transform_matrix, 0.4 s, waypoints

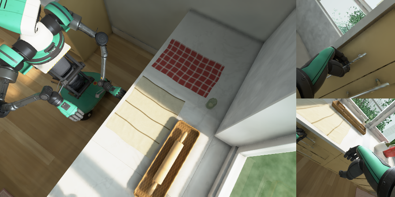R 542 -238 1028, 0 0 -100, 100 0 0, 50, tips 15 15 125, 21 79 125, 4 80 125, -12 80 122, -28 82 109. L 665 29 810, 84 0 -54, -54 0 -84, 5, tips 15 -36 124, 21 -56 125, 4 -56 125, -13 -56 122, -28 -53 109. Base. Camera 1098 -254 2082, -22 29 -93, 83 55 -2
right matrix: 0.000 1.000 -0.001 0.542 1.000 0.000 0.000 -0.238 0.000 -0.001 -1.000 1.028; gripper: 0.050; thumb: 0.015 0.015 0.125; index: 0.021 0.079 0.125; middle: 0.004 0.080 0.125; ring: -0.012 0.080 0.122; little: -0.028 0.082 0.109
left matrix: -0.001 -0.544 0.839 0.665 -1.000 0.001 0.000 0.029 0.000 -0.839 -0.544 0.810; gripper: 0.005; thumb: 0.015 -0.036 0.124; index: 0.021 -0.056 0.125; middle: 0.004 -0.056 0.125; ring: -0.013 -0.056 0.122; little: -0.028 -0.053 0.109
base: 0.000 0.000 0.000

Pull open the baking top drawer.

right matrix: 0.000 1.000 0.000 0.542 1.000 0.000 0.000 -0.237 0.000 0.000 -1.000 1.028; index: 0.021 0.080 0.125; middle: 0.004 0.079 0.125
left matrix: -0.001 -0.544 0.839 0.617 -1.000 0.000 -0.001 0.028 0.001 -0.839 -0.544 0.810; gripper: 0.000; thumb: 0.020 -0.074 0.103; index: 0.020 -0.035 0.114; middle: 0.005 -0.044 0.119; ring: -0.012 -0.050 0.119
